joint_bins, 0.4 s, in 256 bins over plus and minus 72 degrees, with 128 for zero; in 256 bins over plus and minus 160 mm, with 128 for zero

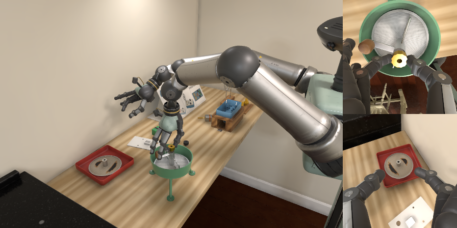R joints 107 9 -127 49 -7 33 -161, 833 46 238, 43 69 -58, 86 -51 4, 50, tips 0 -35 145, 23 102 129, 0 33 146, -23 103 129. L joints 133 14 -137 91 -55 40 -134, 585 139 179, 0 1 -100, -44 -90 -1, 19, tips 0 19 144, 23 -78 145, 0 -18 146, -23 -77 145. Torso joints 644. Camera 250 918 771, 35 -81 -47, -92 -39 -1

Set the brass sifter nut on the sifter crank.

128 128 128 128 128 128 128 101 128 128 128 128 128 128 128 128 128 128 128 128 129 127 126 128 130 129 117 9 128 128 128 128 128 128 128 128 128 128 128 128 128
